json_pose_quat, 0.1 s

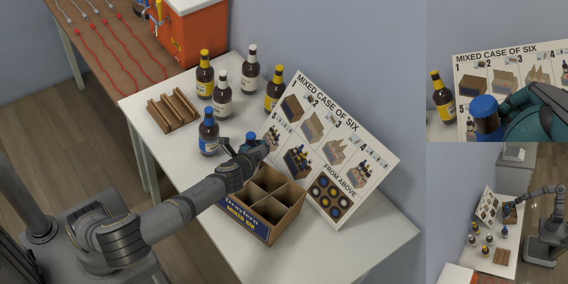R 542 -1 234, 28 75 -60, 94 -35 0, 26, tips 11 19 104, 17 57 105, 3 59 105. Base. Camera 52 -552 1204, 33 51 -80, 84 -54 0
{"arm": {"position": [0.542, -0.001, 0.234], "rotation": [0.255, -0.733, -0.512, -0.368], "gripper": 0.026, "thumb": [0.011, 0.019, 0.104], "index": [0.017, 0.057, 0.105], "middle": [0.003, 0.059, 0.105]}, "base": [0.000, 0.000, 0.000]}

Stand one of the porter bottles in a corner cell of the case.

{"arm": {"position": [0.541, -0.001, 0.194], "rotation": [0.254, -0.734, -0.512, -0.368], "gripper": 0.011, "thumb": [0.015, 0.041, 0.097], "index": [0.017, 0.042, 0.100], "middle": [0.003, 0.051, 0.103]}}
